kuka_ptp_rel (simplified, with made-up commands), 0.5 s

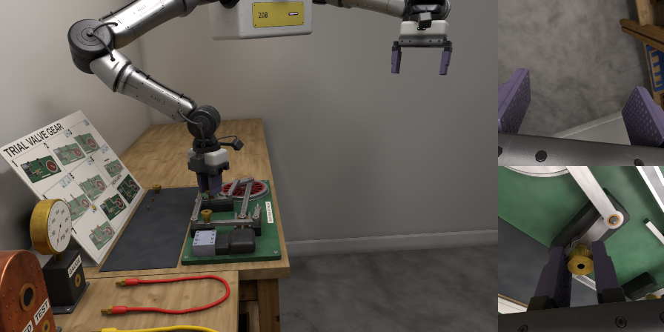R joints 2 70 -52 114 45 -58 121, 261 -399 74, 0 0 -100, 96 28 0, 24. L joints 71 15 -72 82 -107 91 -7, 573 6 344, 2 -15 -99, -94 -35 3, 94. Torso joints 746. Base. Camera 1132 -890 450, -78 55 -31, 59 80 -6

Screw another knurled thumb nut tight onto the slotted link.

R: PTP_REL {A1 -1.74, A2 -0.85, A3 2.38, A4 -0.10, A5 -0.36, A6 -1.29, A7 21.97}
R: GRIP(39.4)
L: PTP_REL {A1 -0.05, A2 0.01, A3 -0.03, A4 -0.02, A5 -0.04, A6 -0.05, A7 -0.03}
